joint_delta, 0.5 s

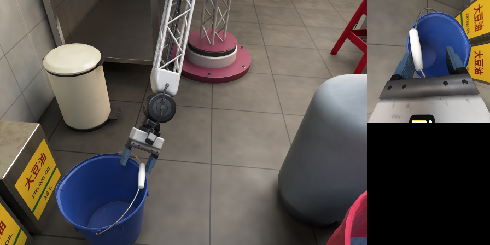R joints -36 69 41 25 -116 11 -96, 1032 692 342, 70 30 -65, 69 -53 50, 70. Camera 1280 1175 1028, -49 -54 -69, -76 64 3

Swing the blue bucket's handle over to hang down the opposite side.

R506492492513506491496460
